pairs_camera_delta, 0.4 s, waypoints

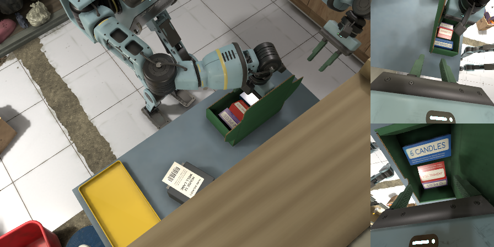R 214 -82 1147, -10 51 85, 63 70 -34, 103. L 418 -193 1062, -48 66 57, -60 -73 34, 39. Base. Camera 1914, -6 -41 -91

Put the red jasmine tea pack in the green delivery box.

R: position x=-5 y=+40 z=+67 rotation rx=-1.1 ry=-0.1 rz=+1.5 | L: position x=+0 y=+0 z=+0
